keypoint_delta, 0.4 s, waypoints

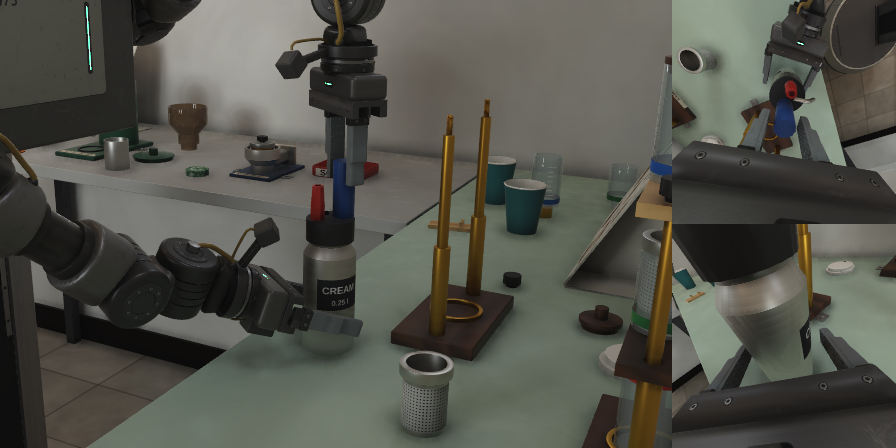R 5 408 967, 85 34 39, 41 0 -91, 96. L 16 227 973, 0 100 0, -47 0 89, 39. Camera 454, 1 29 96, 100 -2 0

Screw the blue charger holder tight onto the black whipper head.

R496498499500501503502501494 L501492500498499501498499501
